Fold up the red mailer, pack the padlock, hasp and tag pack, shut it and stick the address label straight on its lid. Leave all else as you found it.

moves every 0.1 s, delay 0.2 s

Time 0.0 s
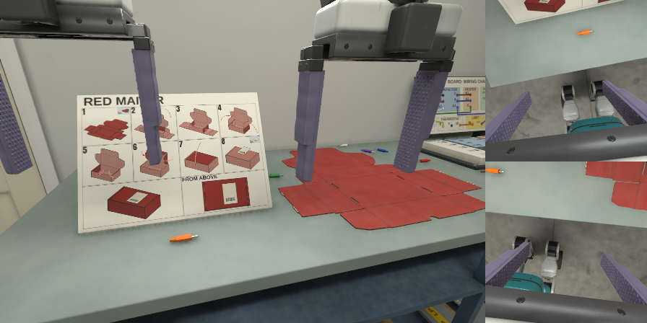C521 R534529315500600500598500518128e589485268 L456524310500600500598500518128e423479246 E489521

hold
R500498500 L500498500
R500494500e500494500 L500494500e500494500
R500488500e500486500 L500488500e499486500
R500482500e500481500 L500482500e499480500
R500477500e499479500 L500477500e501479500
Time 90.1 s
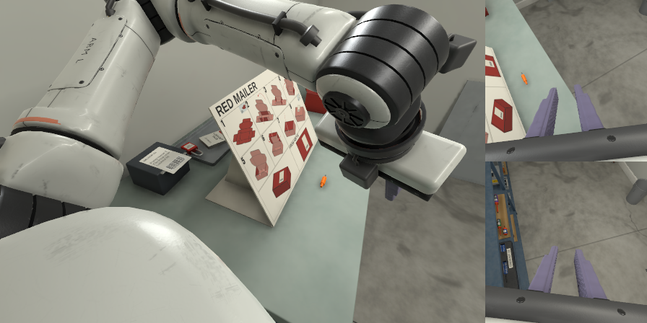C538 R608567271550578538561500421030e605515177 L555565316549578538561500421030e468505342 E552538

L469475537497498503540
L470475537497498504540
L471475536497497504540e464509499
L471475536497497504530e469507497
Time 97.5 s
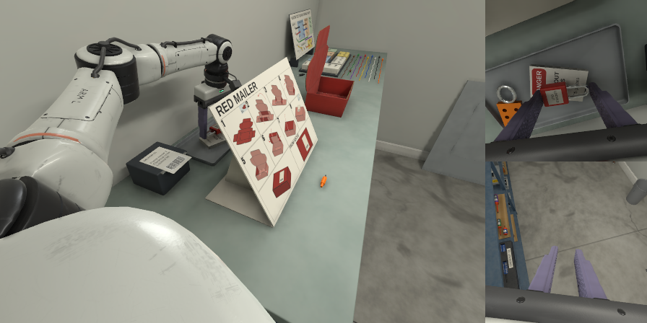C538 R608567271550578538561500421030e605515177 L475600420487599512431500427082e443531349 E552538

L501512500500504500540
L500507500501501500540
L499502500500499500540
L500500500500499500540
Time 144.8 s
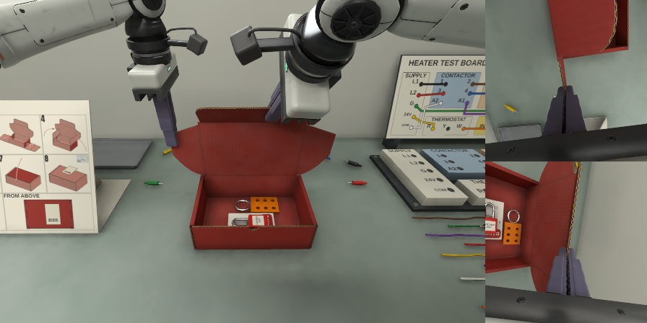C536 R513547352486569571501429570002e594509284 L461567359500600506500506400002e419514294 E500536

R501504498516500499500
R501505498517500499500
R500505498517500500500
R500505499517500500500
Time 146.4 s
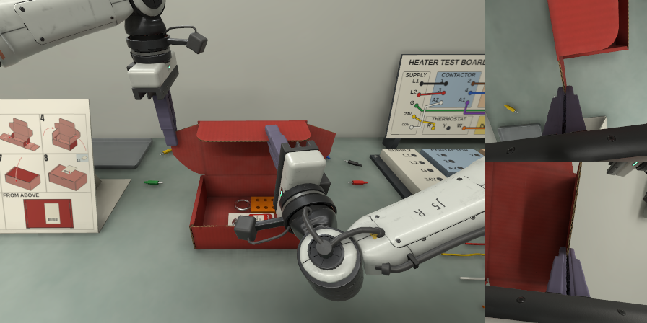C536 R513554350486492599500400492002e590527292 L461566359500600506500506400002e420514294 E500536

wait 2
R501496501493501500534
R501494501485501500500
R501494501483501500500e510478490
R501494501483501500500e507478490
R500495500482500500500e508481489
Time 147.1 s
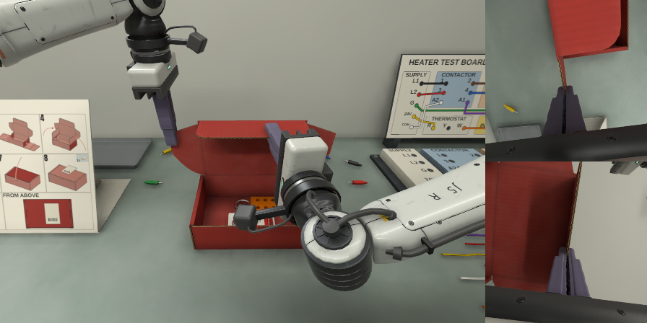C536 R513552350486505599500400505002e593524290 L461566359500600505500505400002e420514294 E500536

R500495500482499500500e508481488
R500494501482500500500e505483490
R499494500482500500500
R499494499482500500500
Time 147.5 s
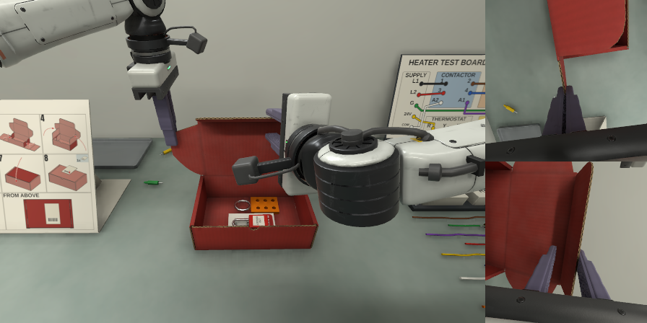C536 R514550350487531594500405531036e597515285 L461566359500600505500505400002e420514294 E500536

R500493498481500500500
R500492496481500500500
R500490494482500500500
R500484486482500500500
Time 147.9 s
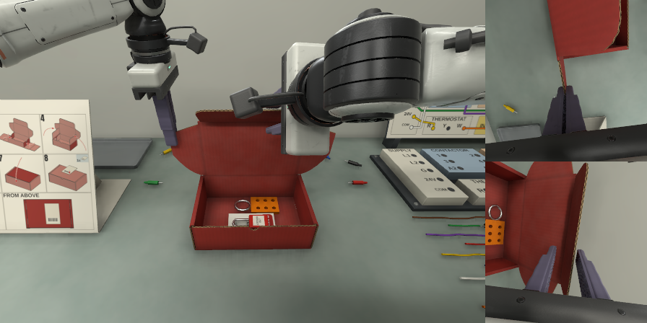C536 R514547350487556582500418557036e597509282 L461566359500600505500505400002e420514294 E500536

R503478480482500500500
R514481483483500499500
R527488491484501498500
R540495501485502497500e509499494 L500500500
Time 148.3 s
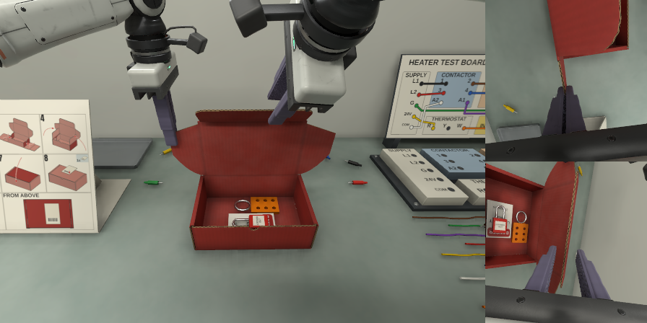C536 R514540344487576563500436577036e594504281 L461566359500600505500505400002e420514294 E500536

R547502509486502496500e510502495
R546511515487502495500
R539519520487502495500
R532527524487502495500
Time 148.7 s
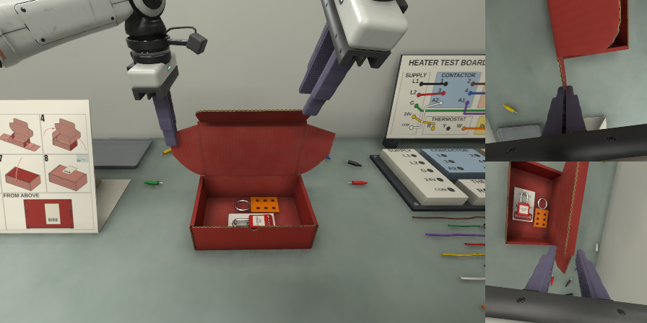C536 R530537344491589544500456590036e597503279 L460567359500600505500505400002e420514294 E500536

R527533526488502495500
R520536523488502496500
R514537517488501497500
R507538510489501498500e482514514
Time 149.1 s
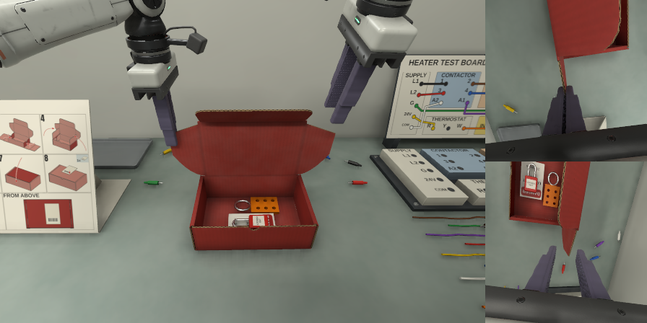C536 R545548353497597525500475597036e594509284 L460567359500600505500505400002e420514294 E500536

R502536505490501499500e484514512
R500522502494500500500e491509507
hold
hold
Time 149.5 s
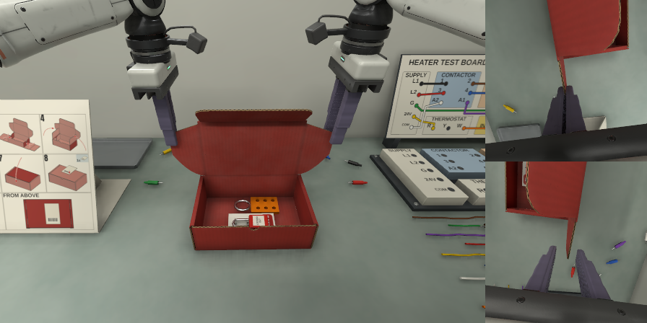C536 R549564358500600506500494600036e585515291 L460566359500600505500505400002e420514294 E500536

hold
R499500501500500500464
R499500501500502500500 L500500499500497500500
R498501494500515500500 L502500492500484499500
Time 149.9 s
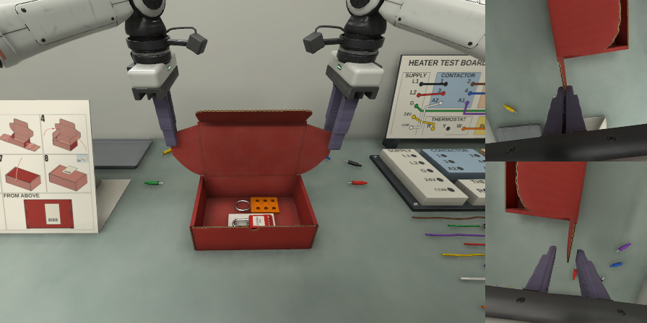C536 R549566359500600505500495600036e585516291 L460567359500600505500505400002e420514294 E500536

R496501485500529501500 L503501484500470499500e487493493
R494500481500536502500 L506501481500464498500e487492492
R492500482500537503500 L507501482500463498500e490494494
R490500484500537503500 L510501483499462498500e496494496
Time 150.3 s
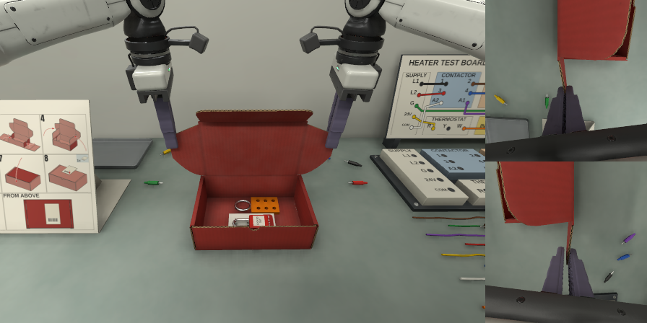C536 R548567356501600505523495597003e587516290 L461567355500600506523505403002e417513293 E500536

R488500485499538502500 L512501485499462498500e500494497
R485500486499538503500 L514501487499463498500e503494499
R484500488500537502500 L516500489499463498500e507494500
R482500491500537502500 L518500491499462498500e510494500
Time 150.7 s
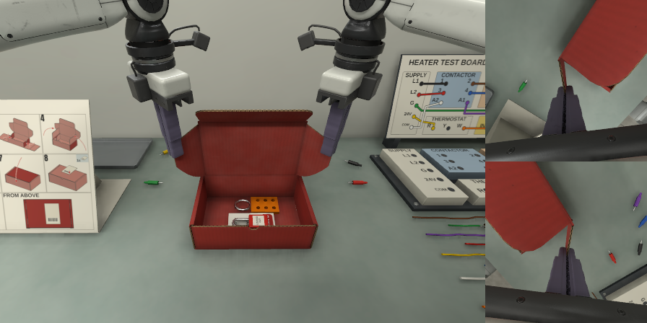C536 R544567349500600506572496569002e590514288 L465567348500600506572504431002e413510290 E500536

R481500494500536503500 L518501493500463498500e511494501
R483501494503532503500 L517502495502467498500e507493499
R487504493506526502500 L514504494505474498500
R493508491511515502500 L508508490510485499500
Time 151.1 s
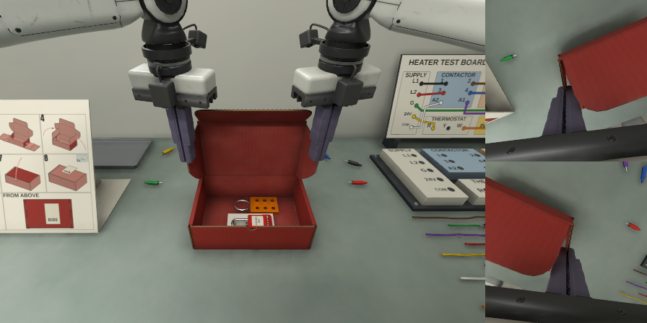C536 R536567344500600505598499520002e588512288 L473567344500600506598501481002e417507290 E500536

R498512488516505501500 L502512487515495500500
R500514487517501501500 L500514486517499500500
R501515487517500501500e522499485 L500515487516500500500
R501516489517500500500 L500516489516500501500
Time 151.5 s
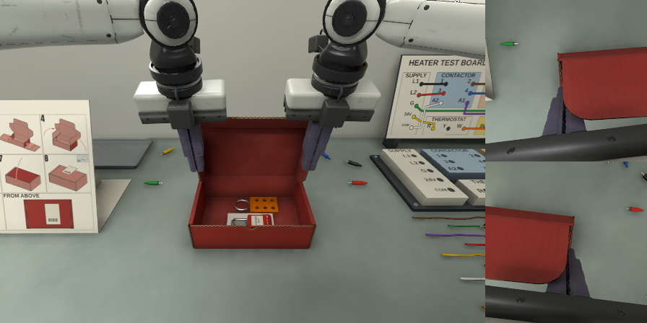C536 R532571340500597523600501496002e595511284 L477571340500597523600499506002e412504287 E500536

R501517489517500500500 L500516490516499501500e496493493
R500517490516500501500 L500516491516499501500
R500518491516500501500 L499517491516499501500
R500518493517500501500 L499517493516499501500
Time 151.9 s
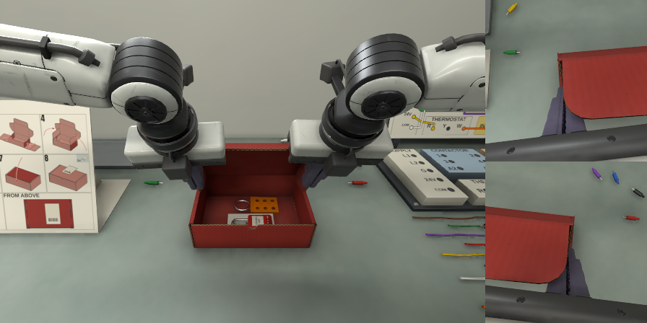C536 R533577336500587549600502496002e603511279 L477577335500587549600497505002e406501282 E500536

R500517494516500501500 L500516495515500501500
R500511496509500501500 L500510497509500500500
hold
hold
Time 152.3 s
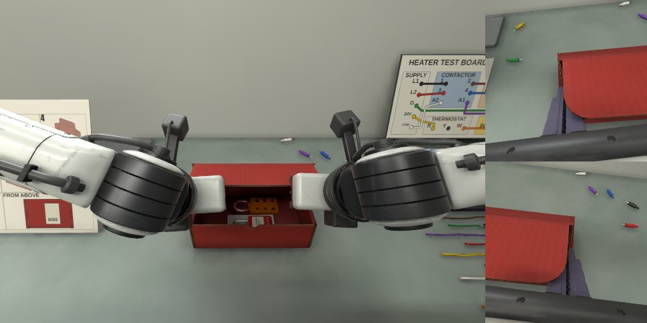C536 R533584333500571570600503497002e605516280 L477585332500571571600497504002e410502285 E500536

hold
R500501499499501500520
hold
R499501500 L500500500
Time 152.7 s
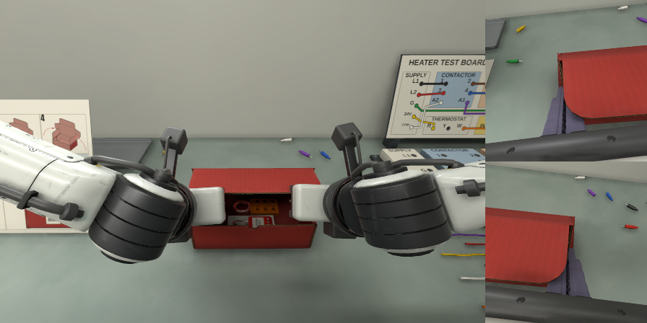C536 R532585332500569572600503497002e605517280 L477586332500569572600496504002e411503286 E500536

R500501498499500501500
R501498487493501500500
R504496476485501500500e506487490
R512495476482500500500
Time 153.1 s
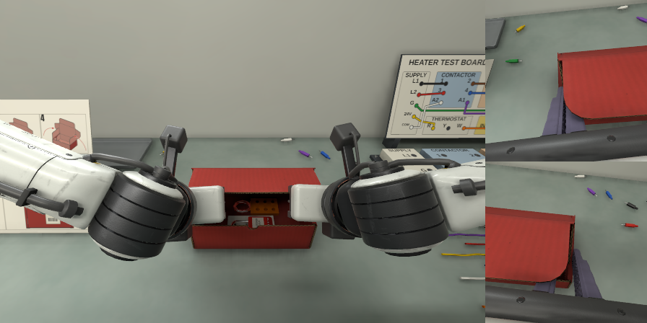C536 R532585332500570572600504496022e604517280 L477585332500570572600496504002e410503285 E500536

R522495482482499500530
R530492491483497499500
R535487499485493499500
R536480507488484499500
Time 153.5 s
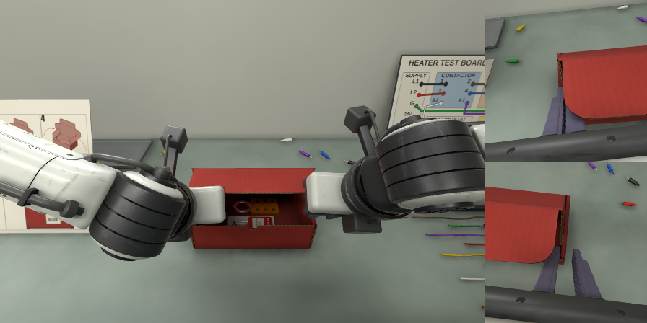C536 R538583322500585553600502495022e610514274 L477586332500570572600496504002e411503286 E500536

R535474513492476498500
R528470514495472498500
R516468512496471498500e502496494
R496466507496471496500
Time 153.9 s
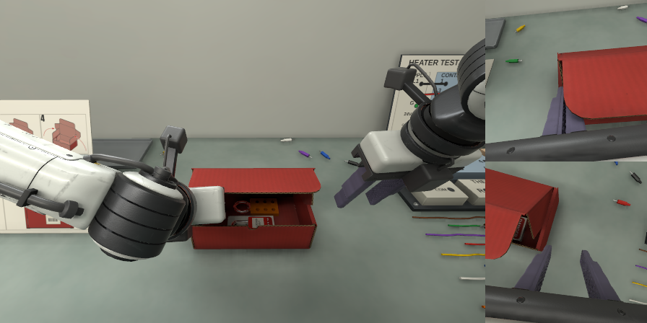C536 R553575324492593535598502518052e622518261 L477586332500570572600496504002e410503286 E500536

R476468503496471496500
R461478501497472495500
R454490500498472495500
R450497500498472495500e463487531
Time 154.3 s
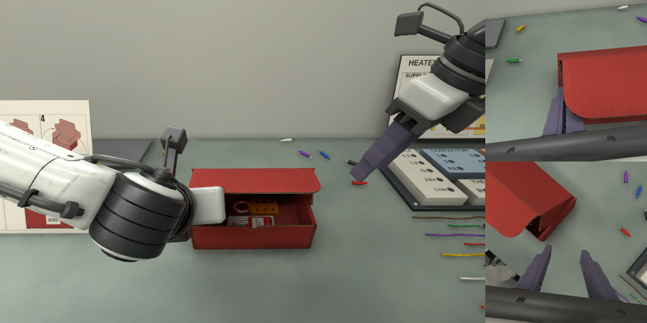C536 R552560328482596523581502558052e619514264 L477586332500570572600496504002e411503286 E500536

R448500501498472495500e458488531
R448501501498472495500e454492530
R449501501499472495500e452495527
R449501501499472496500e450497524
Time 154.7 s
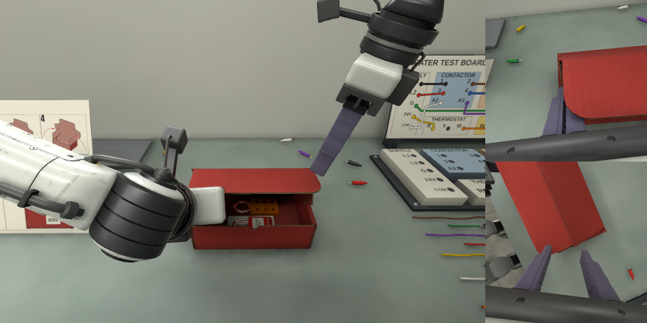C536 R530558328482598511549499587052e602508278 L477586332500570572600496504002e411503286 E500536

R452503500498474496500e450500520
R468511501499482497500e467505513
R485519501500491499500e488508507
R496514501
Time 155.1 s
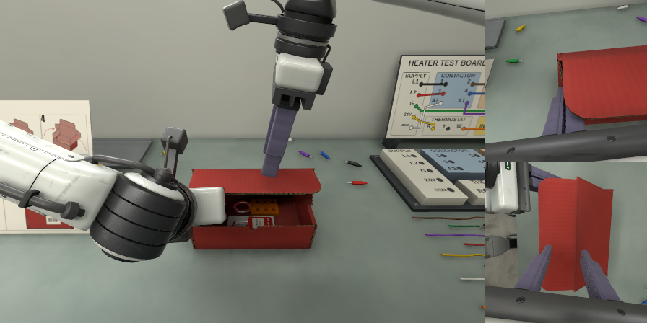C536 R508558328487599501509500600052e580507289 L477586332500570572600496504002e411503286 E500536

hold
hold
R500500500
L500500501500499500520
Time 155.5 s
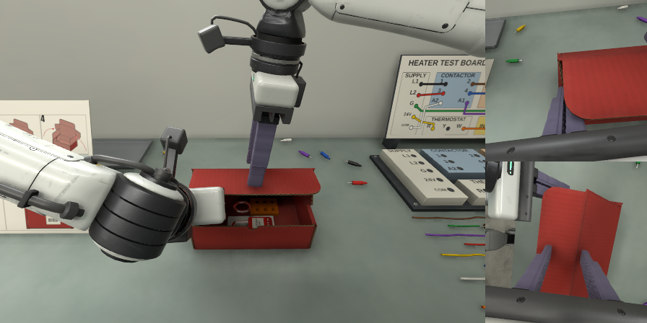C536 R504564328488599499500501600052e576509291 L477586332500570572600496504002e411503286 E500536

hold
L500500502500500500500
L499499502
L499499500498500500500
L499498488492500500500
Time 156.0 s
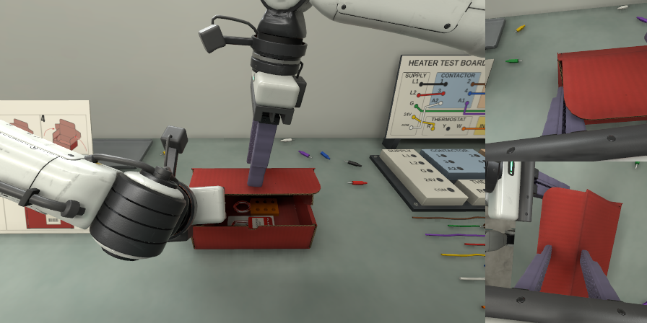C536 R504564328488599500501500600052e576509291 L477586332500570572600496504012e411503286 E500536

R500501500 L496496476486500500500
L488495475483500500500e479492483
L480495482482501500478
L475495493483503500500
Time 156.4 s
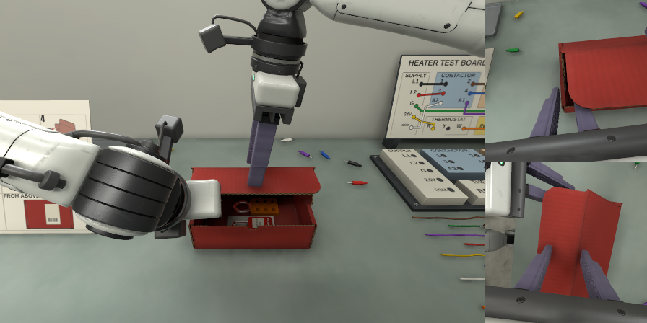C536 R504564328488599500501500600052e576509291 L475585325500579561600497504022e407501283 E500536

L474497505486507501500
L482499524491515502500
L493501540496523502500
L498502549499528502500e496516507
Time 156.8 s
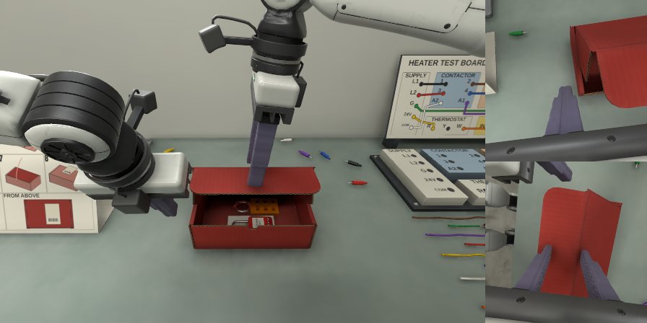C536 R504564328488599500501500600052e577509291 L465582325503591541600498496000e394503275 E500536

L499502550501529502500
L503500549502529502500
L508498547502529502500
L517494543502529502500
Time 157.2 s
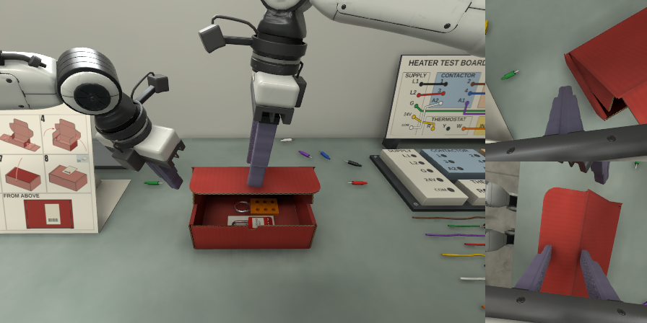C536 R504564328488599500501500600052e576509291 L464583346517592535590500456000e391511278 E500536

L526491539502529502500
L532491534502529502500
L536494528502529502500e547510524
L538503516502529501500e545511520
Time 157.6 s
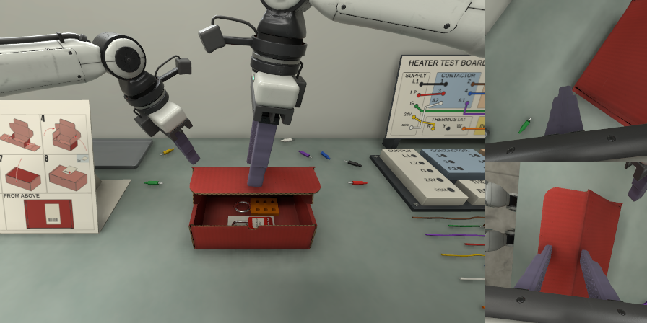C536 R504564328488599500501500600052e576509291 L471581362527592527567502426000e402518288 E500536

L539513505503529501500
L539523495503529501500
L537529488502527501500
L525530487502518501500
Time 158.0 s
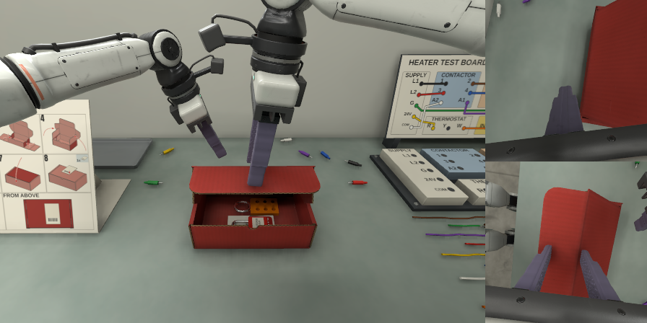C536 R504563328488599500501500600052e576509291 L489583369536592513523505403000e421524297 E500536

L512526488501508500500
L503515492501503500500
hold
hold
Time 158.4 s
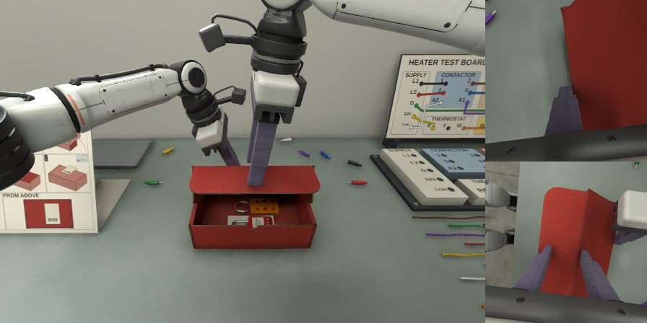C536 R504563328488599500501500600052e576509291 L498595364537593506500507400000e428532300 E500536

hold
R500507501508500500500
R501514502515500500500
R501516503517500500500
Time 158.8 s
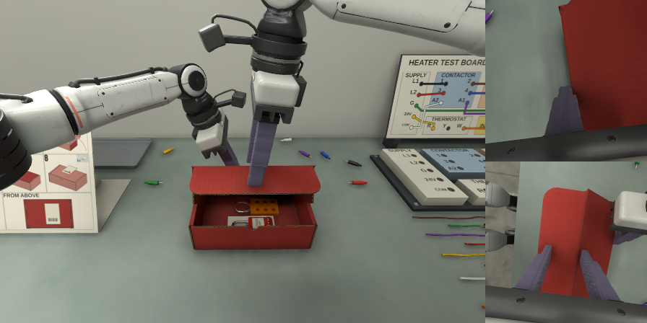C536 R504564328488599501501499600052e576509291 L498595364537593506499507400000e427532300 E500536

R501518506516500500500 L501500500
R500519508511500500500
R500520509505500500500e502504501
R500520510500500500500
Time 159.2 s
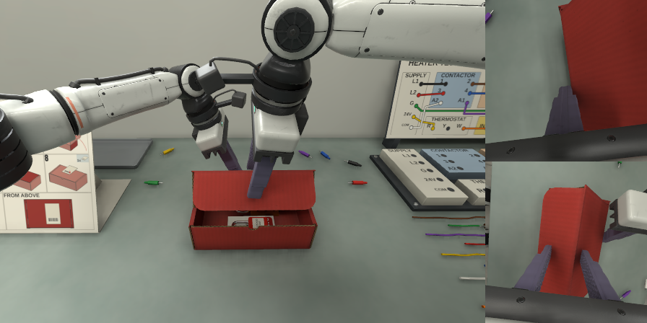C536 R504571330488596525501474597053e583508289 L498595364537593507500507400000e427532300 E500536

R500520509
R501519504505500500500
R501517499513500500500
R501514495517500500500
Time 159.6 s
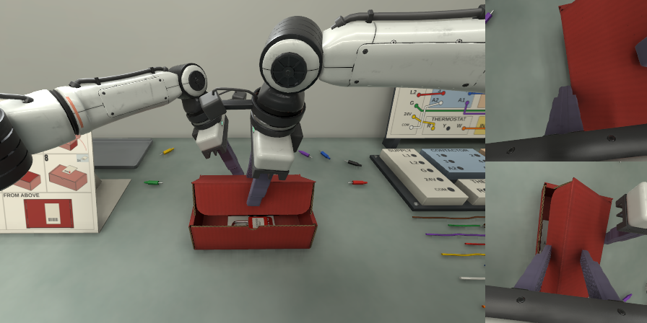C536 R504579333488596527501473596053e583511290 L498595364537593507500507400000e427532300 E500536

R500511494516500500500
R500507496509500500500
hold
hold
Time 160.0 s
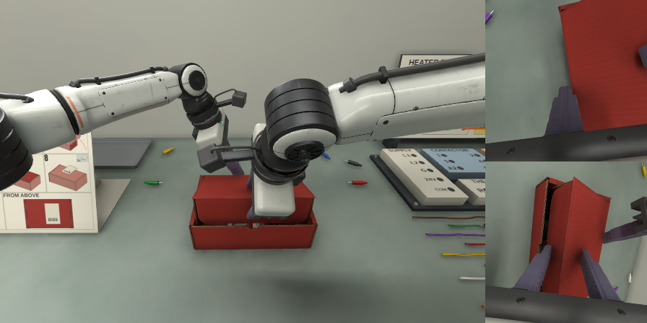C536 R504584330488587548501451587053e586510289 L498595364537593506499507400000e427532300 E500536

hold
R500502497498500500527
R500503494495500500500e499498500
R500503492494500500500
R500503492494499500500
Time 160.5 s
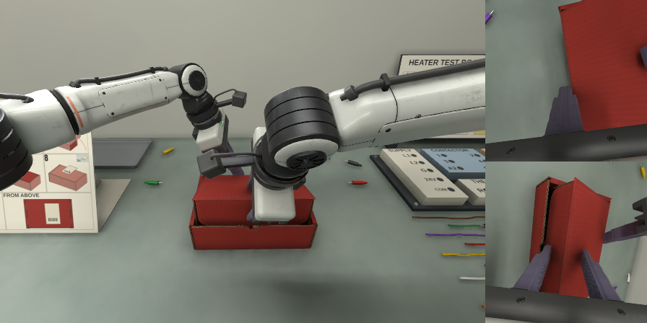C536 R504584330488587548501452587054e586510289 L498595364537593506499507400000e427532300 E500536

R500504491493500500500
R500503493493500500500
R499506493491500500500
R500512493488500500500
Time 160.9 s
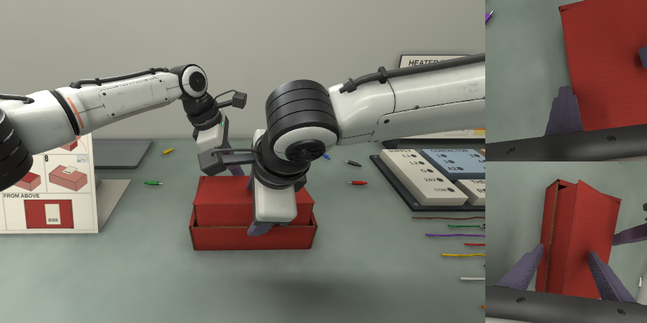C536 R504586326488591540501460592080e586511289 L498596364537593506499507400000e427532300 E500536

R500515495487500500500
R500515496488500499500
R500514497490500500500
R500512498492500500500
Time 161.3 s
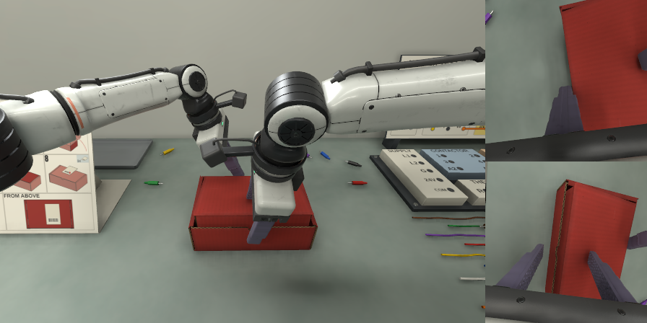C536 R504589324488596525501475597080e585514291 L498596364537593506499507400000e427532300 E500536

R500508499495500500500
hold
hold
hold
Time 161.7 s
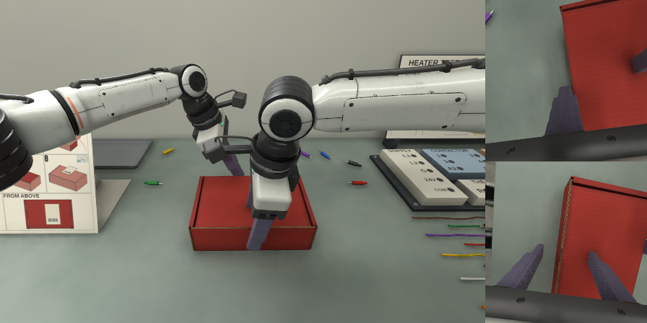C536 R504593323488598514501486599080e584518292 L498596364537593506499507400000e427532300 E500536

R501485502 L500480502e504488499
R502469505499502500460 L497460502501500500524e501479497
R510468504499511501460 L487457497505499500500e482474493
R517479501499520502460e512486490 L475466492509499501500e461476487
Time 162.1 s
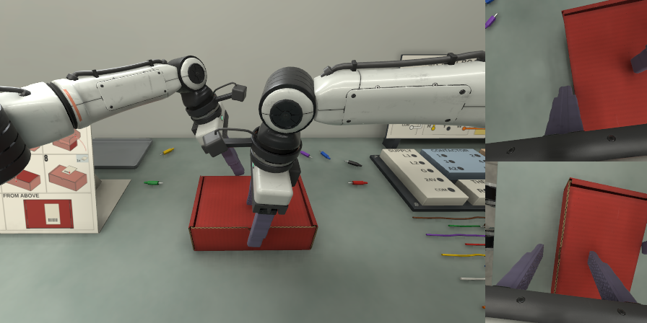C536 R505589324488598514501486599080e584517292 L498589364537593507499508400000e428530299 E500536

R522487500499526502500e516487488 L466472489512499502500
R525490498498529502500e516490488 L462475487514498502500
R527491498498529502500e517493488 L461476485515498503500
R527491498498529502466e516493488 L461475484515499503500
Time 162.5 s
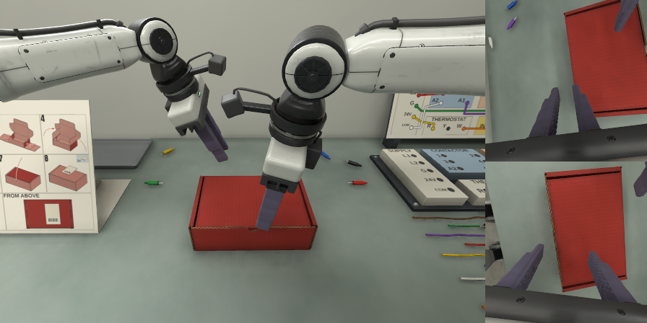C536 R512580324490598516533488594075e589511288 L486575361535591522501523403024e413520294 E500536

R527491497497530502500e515493488 L461476485514499503500
R526491498497530502500e514493488 L460476485514499502500
R526492498498529502500 L461475485515499502500
R526492497498529501500 L461475485515499503500
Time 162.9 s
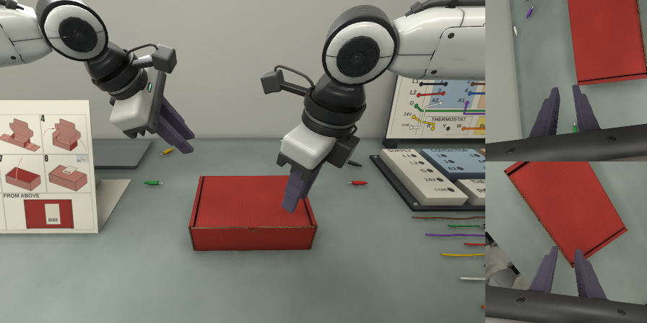C536 R524576323493598516572493570030e596508282 L468564354531584544503545411024e392514280 E500536

R526492497498530501500 L461475485514498503500
R526491498498530502500 L460475485514498503500
R527491498498530502500e513495485 L460474485514499503500
R525492498498528502500e511495486 L463476486514499503500
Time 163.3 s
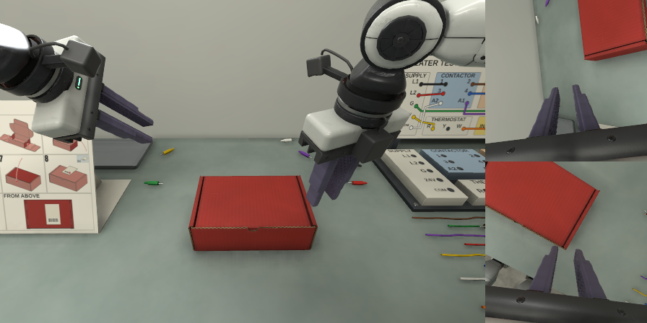C536 R536573322498599516595497531030e603506276 L451552348527572563503565424024e375517263 E500536

R514495498499517501500 L478486491508499502500
L493496497
R501501501
L500500501500500500500
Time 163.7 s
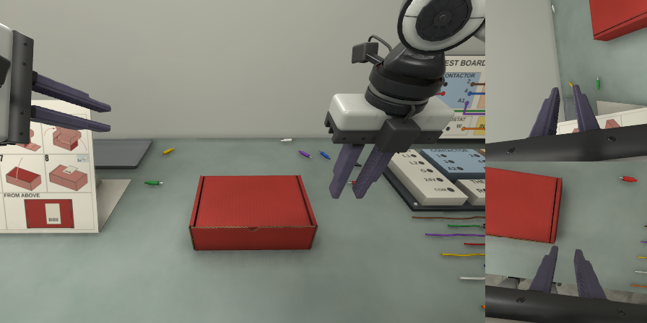C536 R544569321500599514600500499030e607505271 L438544343524562575502577436024e366524248 E500536

L500500500
hold
hold
B500500503
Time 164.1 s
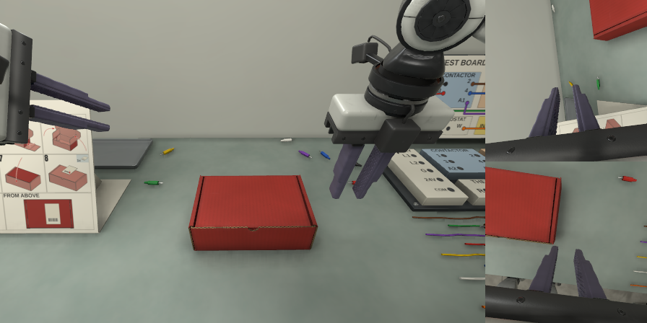C536 R544570321500599514600500499030e607505271 L438544343524562575501577436024e366524247 E500536

B500500509
L500500500 B500500516
B500500523
B500500530
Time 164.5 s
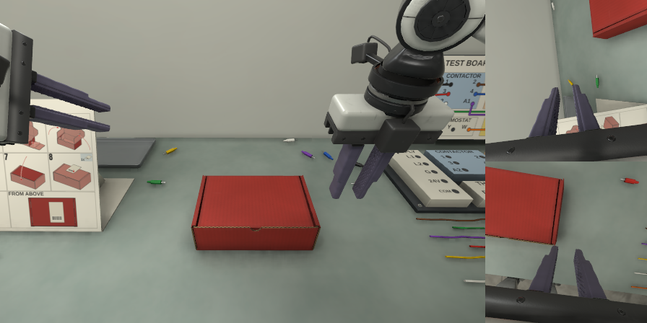C536 R544570321500599514600500499030e607505270 L438544343524562575501577436024e366524248 E500536

L499500500 B500500536
R499500500 B500500542
L499500500500499500500 B500500548
B500500553
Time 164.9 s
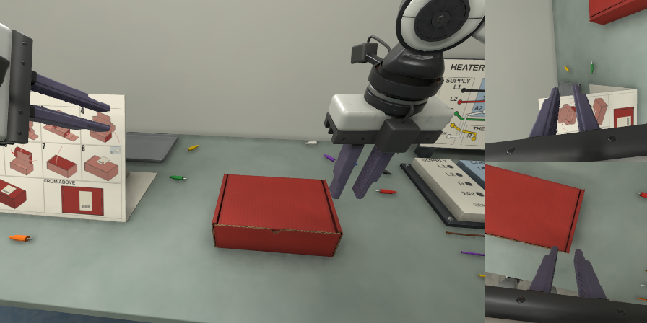C536 R544570321500599514600500499030e608505269 L438544343524562575501577436024e367524249 E500536

L500500499 B500500558
B500500563
B500500567
B500500570
